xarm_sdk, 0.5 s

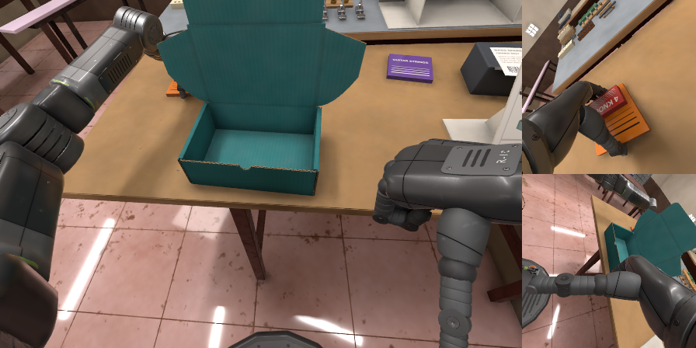R 337 -47 932, 0 -1 -100, 34 94 0, 40, tips 111 -13 64, 20 42 64, 5 42 63, -10 38 59, -22 37 55. L 712 489 792, 3 1 -100, -96 -26 -3, 96, tips 15 18 120, 21 -107 124, 4 -105 125, -13 -105 122, -28 -102 104. Base. Head 21 41. Camera 187 31 1203, 53 27 -80, 35 -93 -8
right.set_servo_cartesian([336.7, -47.3, 932.3, -179.8, 0.3, 160.3])
right.set_gripper_position(352)
right.move_thumb(110.8, -12.9, 64.4)
right.move_index(20.3, 41.9, 63.6)
right.move_middle(5.4, 41.9, 63.1)
right.move_ring(-10.0, 37.9, 58.8)
right.move_little(-21.9, 37.5, 55.2)
left.set_servo_cartesian([712.4, 488.6, 792.2, -178.5, 0.0, -74.7])
left.set_gripper_position(850)
left.move_thumb(15.1, 18.1, 119.6)
left.move_index(21.0, -107.0, 123.6)
left.move_middle(4.1, -104.7, 124.7)
left.move_ring(-12.7, -105.4, 121.9)
left.move_little(-27.6, -102.1, 103.5)
base.move(0.0, 0.0, 0.0)
head.move(21.1, 41.0)

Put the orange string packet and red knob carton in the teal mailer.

right.set_servo_cartesian([336.4, -47.5, 932.4, -179.8, 0.3, 160.3])
right.set_gripper_position(350)
right.move_thumb(110.2, -15.0, 63.8)
right.move_index(20.1, 41.4, 63.9)
right.move_middle(5.4, 41.8, 63.1)
right.move_ring(-10.2, 37.1, 58.6)
right.move_little(-22.0, 37.3, 55.2)
left.set_servo_cartesian([711.6, 488.5, 791.5, -178.6, 0.1, -74.7])
left.set_gripper_position(811)
left.move_thumb(14.9, 2.0, 125.7)
left.move_index(21.0, -100.6, 125.8)
left.move_middle(4.1, -102.1, 125.7)
left.move_ring(-12.7, -104.4, 122.1)
left.move_little(-27.8, -100.0, 104.3)
head.move(20.9, 41.1)
